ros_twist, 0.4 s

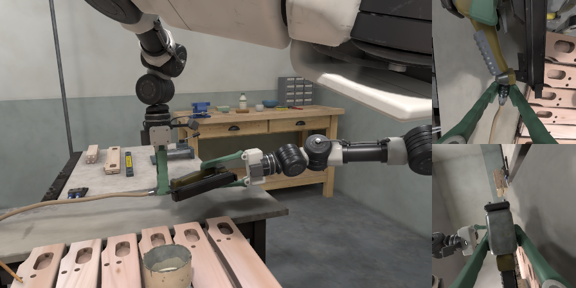R 661 240 79, 29 95 -11, -6 -9 -99, 40. L 640 376 76, -5 0 -100, -98 18 5, 24. Camera -81 570 350, 88 -42 -22, -44 -90 -3

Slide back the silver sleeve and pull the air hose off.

right_twist: {linear: {x: 0.000, y: 0.000, z: 0.000}, angular: {x: 0.00, y: 0.00, z: 0.00}}
right_gripper: {position: 0.031}
left_twist: {linear: {x: -0.013, y: 0.056, z: -0.003}, angular: {x: 0.00, y: 0.00, z: 0.00}}
left_gripper: {position: 0.000}
